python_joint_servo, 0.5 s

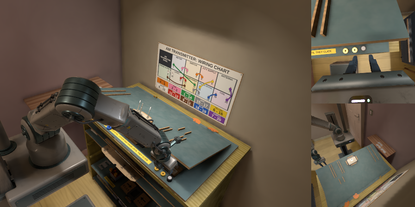R joints 84 45 43 113 -36 24 -23, 428 -360 941, 32 1 -95, 3 -100 0, 33. Torso joints 598. Base. Camera -61 -739 1700, 59 58 -56, 73 -68 7
arm.servo_j([1.469, 0.786, 0.755, 1.968, -0.624, 0.411, -0.400])
arm.gripper.move(0.033)
torso.move(0.598)
base.move(0.000, 0.000, 0.000)

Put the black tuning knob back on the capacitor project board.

arm.servo_j([1.297, 0.913, 0.589, 1.895, -0.688, 0.291, -0.332])
